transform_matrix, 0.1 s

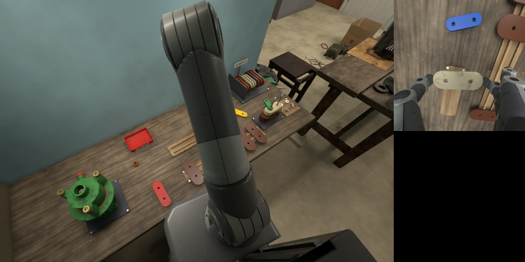R 515 -143 91, -2 0 -100, -95 -30 2, 109, tips 0 -70 176, 30 102 174, 0 62 178, -30 95 176. Base. Head -23 55. Camera 7 128 853, 53 -22 -82, -39 -92 0
matrix: 0.303 -0.953 -0.023 0.515 -0.953 -0.304 0.000 -0.143 -0.007 0.022 -1.000 0.091; gripper: 0.109; thumb: 0.000 -0.070 0.176; index: 0.030 0.102 0.174; middle: 0.000 0.062 0.178; ring: -0.030 0.095 0.176
base: 0.000 0.000 0.000
head: -0.399 0.958

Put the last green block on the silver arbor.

matrix: 0.211 -0.977 -0.020 0.517 -0.977 -0.211 0.000 -0.116 -0.004 0.020 -1.000 0.063; gripper: 0.094; thumb: 0.000 -0.059 0.177; index: 0.030 0.108 0.170; middle: 0.000 0.047 0.178; ring: -0.030 0.094 0.177
